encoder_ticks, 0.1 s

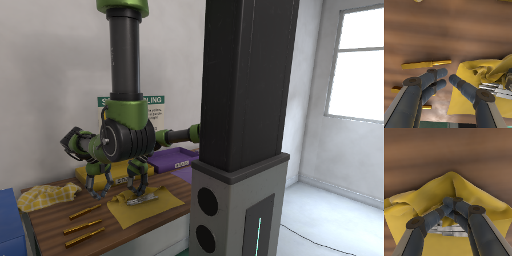R joints -28 -1 76 41 -61 102, 392 17 859, 0 0 -100, 0 -100 0, 0, tips 0 -1 143, 12 -1 146, -12 -1 146. L joints 5 -9 92 40 -88 82, 394 175 903, 0 0 -100, 0 -100 0, 2, tips 0 10 146, 12 -9 147, -12 -9 147. Torso joints 839. Base. Camera -428 457 1344, 73 -66 -21, -66 -75 4
1728,2036,2917,2511,1357,3211,0,0,-1,143,12,-1,146,-12,-1,146,2101,1945,3098,2504,1051,2982,2,0,10,146,12,-9,147,-12,-9,147,839,0,0,2048

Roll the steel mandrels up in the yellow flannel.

1762,2050,2901,2516,1337,3183,0,0,19,131,12,-19,135,-12,-18,136,2097,1944,3096,2505,1055,2984,2,0,10,146,12,-9,147,-12,-9,147,839,0,0,2048
